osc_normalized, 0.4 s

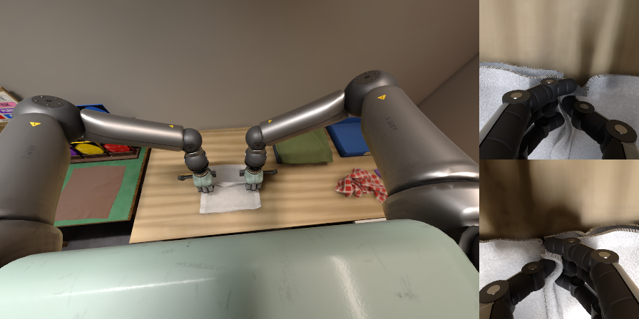R 412 -89 788, -4 0 -100, -100 0 4, 3, tips 0 -13 142, 23 -5 142, 0 7 145, -23 0 145. L 417 118 790, -4 0 -100, 100 -1 -4, 2, tips 0 12 144, 23 8 141, 0 -8 147, -23 1 145. Base. Head -5 58. Camera 125 -6 1484, 52 -5 -85, -9 -100 0

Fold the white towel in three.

[-0.084, 0.003, 0.121, 0.001, -0.012, 0.004, 1.00, 0.000, 0.000, 0.000, 0.000, 0.000, 0.000, 0.000, 0.000, 0.000, 0.000, 0.000, 0.000, -0.089, 0.005, 0.125, 0.000, 0.000, 0.000, 1.00, 0.000, 0.000, 0.000, 0.000, -0.006, 0.003, 0.000, 0.010, -0.006, 0.000, 0.000, 0.000, 0.000, 0.000, 0.000, 0.000, 0.000]
